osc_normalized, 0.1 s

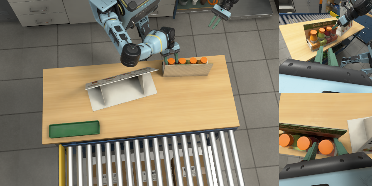R 439 -87 130, 49 -16 -86, -32 -95 -1, 55. L 442 234 218, 17 -87 -46, -98 -18 -2, 16. Base. Camera 967 -844 1897, -27 25 -93, 65 76 2

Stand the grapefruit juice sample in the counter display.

[-0.024, -0.018, 0.099, 0.000, 0.000, 0.000, -0.10, 0.000, 0.000, 0.000, 0.000, 0.000, 0.000, 0.71, 0.000, 0.000, 0.000]
